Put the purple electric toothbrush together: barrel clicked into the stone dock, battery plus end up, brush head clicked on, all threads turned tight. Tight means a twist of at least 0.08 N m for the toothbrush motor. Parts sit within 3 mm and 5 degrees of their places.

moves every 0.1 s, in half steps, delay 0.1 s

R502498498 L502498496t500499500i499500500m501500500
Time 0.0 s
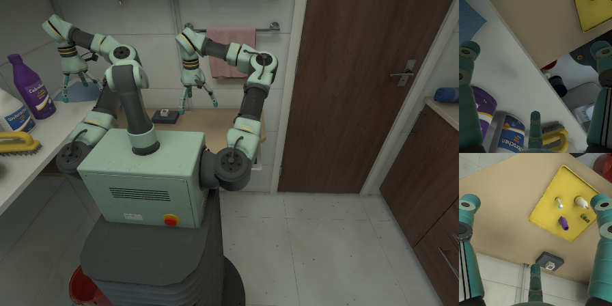C540 R463625478500600500400500510142t500418647i571541647m429541647e526580450 L349614487500600500599500490142t500582647i571459647m429459647e410576461

R506498494500502500500 L502498482500498500500t500491500i492505500m508505500
R512498488498506498500 L499498460500494500500t500488500i490506500m510506500
R519496477496514496500 L496496422500490500500t500489500i490506500m510506500
R529496467494520496500 L495496386500486500500t500492500i491505500m509505500
R537496461492524494500 L494496360500482500500t500494500i490506500m510506500
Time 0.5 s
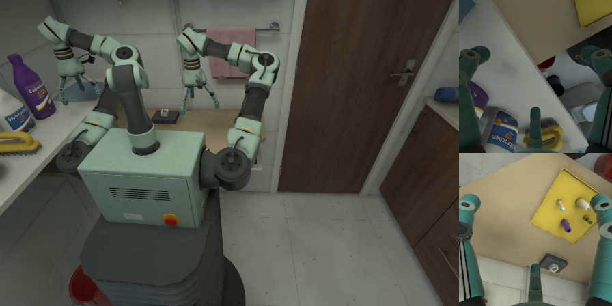C540 R466625475502600497401502517142t500418647i571541647m429541647e529580449 L348614475500600500600500495120t500568647i559466647m441466647e413576460

R541496459492526494500 L494496350500480500500t500495500i490505500m510506500
R541496459492526492500 L494496350500480500500t500495500i491505500m509505500
R541498459492526492500 L492498350498480500500t500493500i496502500m504502500
R539498459492524492500 L492498350498480500500t500492500i497502500m503501500
R539498459492524492500 L492498350498480500500t500501500i496503500m504503500e428512518
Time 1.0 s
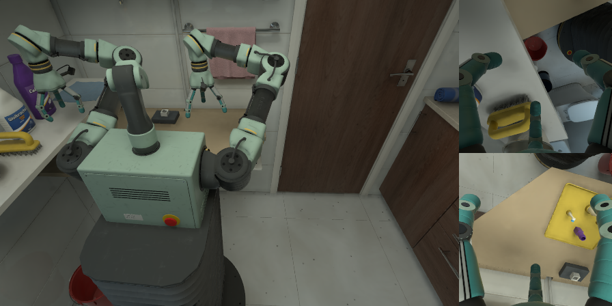C540 R476625466506599491407509536142t500418647i571541647m429541647e536580446 L346614442500600501599500511097t500558647i548472647m452472647e409577462

R539496459492526492500 L492496350498480500500t500492500i483510498m517510498
R541496459492526492500 L492498348498480500500t500497500i500500499m500500499
R541496459492526490500 L492498348498480498500t500490499i494503499m506503499
R539496459492524490500 L492498348498480498500t500501500i508495501m491495501
R539496459494524490500 L492496348496480498500t500502500
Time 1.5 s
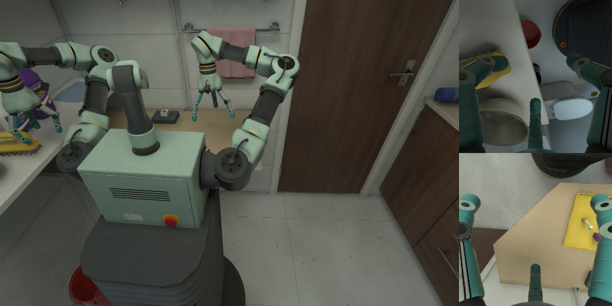C540 R484624458509598484416516552142t500418647i571541647m429541647e542581443 L345614411500600502597500525080t500551647i540477646m460477646e388577463

R539496459494526490500 L492496348496480500500e342476442
R541498459494526488500 L492498346496480500500
R541498459494524488500 L494498346498480500500
R535498465494520490500 L494498364498482498500
R529498471496516492500 L497498392498486498500
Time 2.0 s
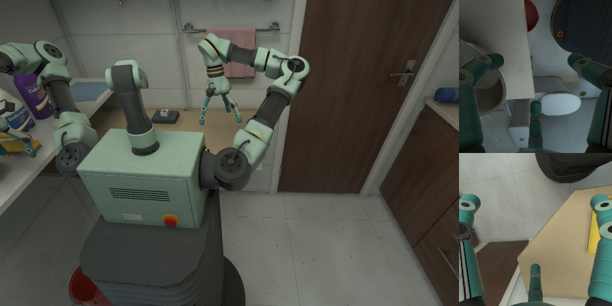C540 R493624449514596477429526566142t500418647i571541647m429541647e549581439 L343614378499600501592500540092t500554647i546473647m453473647e353568447

R518498482498510494500 L498498432
R510498492 L499498466496496500500
R504498498500502500500
hold
hold
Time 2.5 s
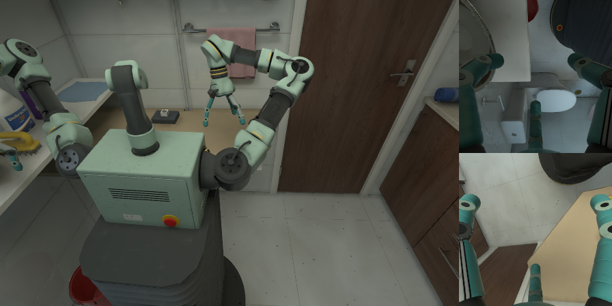C540 R496624446515596475435529570142t500418647i571541647m429541647e552581437 L342614367500600500590500544092t500554647i546473647m453473647e343564435

hold
hold
L502496496
R502496496 L502494496
R502496494 L502494494
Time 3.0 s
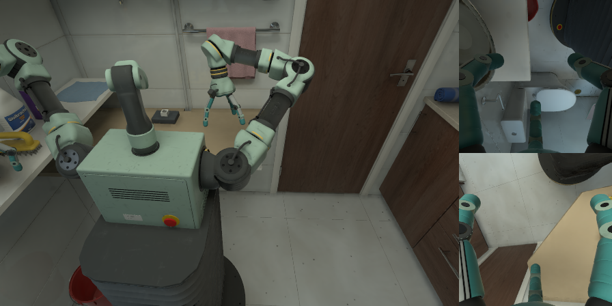C540 R496624446515596475435529570142t500418647i571541647m429541647e552581437 L342614366500600500590500544092t500554647i546473647m453473647e343564435

hold
R502498496
hold
hold
hold
B502495498
